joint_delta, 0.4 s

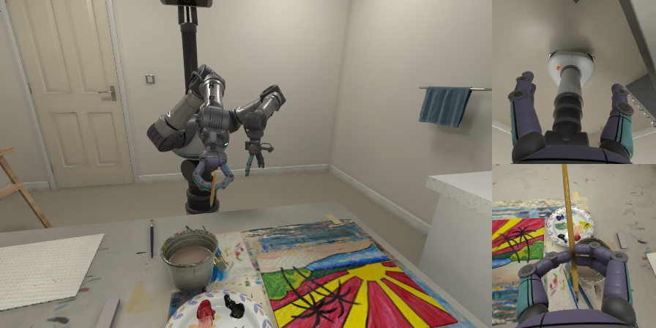R joints 141 -16 -42 99 28 -14 96, 412 -385 191, 47 -61 -64, -73 -67 10, 2, tips 0 -8 85, 8 5 85, -8 5 85. L joints 121 10 69 105 118 70 -6, 275 -4 89, 0 0 -100, 0 -100 0, 83, tips 0 50 96, 8 -49 97, -8 -49 97. Torso joints 170. Camera 693 -696 388, -52 79 -33, 83 55 1

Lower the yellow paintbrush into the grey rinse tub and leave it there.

R435520425481547547567498t500504497i500497498m500496498
